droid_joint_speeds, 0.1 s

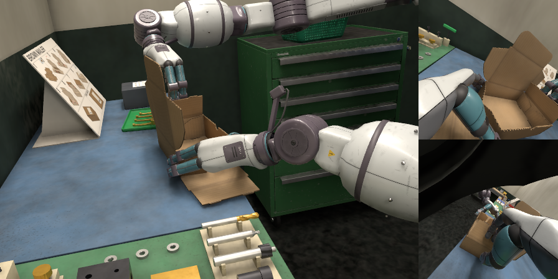R joints 106 25 -67 38 122 -94 -90, 893 -178 960, -6 26 -96, -22 94 27, 38, tips 21 29 154, 30 88 154, 5 87 155. L joints 66 39 -46 100 40 -33 85, 840 58 888, 22 -84 -49, -97 -26 0, 119, tips 21 21 148, 29 -138 149, 6 -138 150. Torso joints 423. Base. Camera 882 823 1243, -6 -92 -38, -99 10 -9

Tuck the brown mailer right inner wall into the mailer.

[-0.09, -0.04, -0.13, -0.10, 0.51, 0.07, -0.14, 0.68, 0.000, 0.000, 0.000, 0.000, 0.000, 0.000, 0.000, 0.000, 0.000, 0.00, 0.00, 0.01, 0.02, -0.01, -0.01, 0.01, 0.00, 0.000, 0.000, 0.000, 0.000, 0.000, 0.000, 0.000, 0.000, 0.000, -0.002, 0.000, 0.000, 0.00]
